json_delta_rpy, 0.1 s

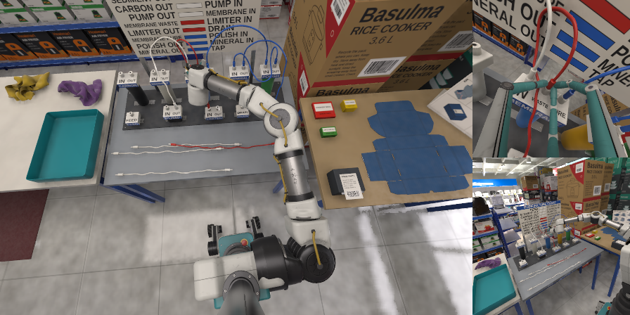R 936 47 996, 90 -2 -43, -2 -100 -1, 11, tips 0 -15 198, 8 9 197, -3 8 197. Base. Camera 156 -12 1739, 35 -6 -93, -16 -99 0

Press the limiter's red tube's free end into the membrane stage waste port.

{"arm": {"grip": 0.10, "thumb": {"thumb_x": 0.0, "thumb_y": -4.9, "thumb_z": 0.1}, "index": {"index_x": 4.3, "index_y": 2.1, "index_z": 0.1}, "middle": {"middle_x": -5.5, "middle_y": 2.2, "middle_z": 0.0}}}
